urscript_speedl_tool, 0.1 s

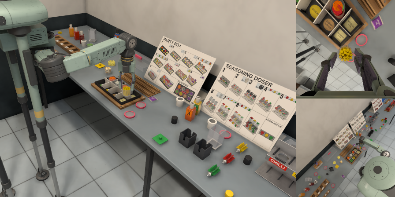R -66 680 1131, 1 100 -1, 100 -1 -8, 51. Base. Camera 819, 4 55 83, 100 -7 0

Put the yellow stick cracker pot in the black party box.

speedl(in_tool([0.169, -0.152, -0.004, 0.02, 0.00, 0.11]), a=5)
rq_move(154)
set_base([0.000, 0.000, 0.00])
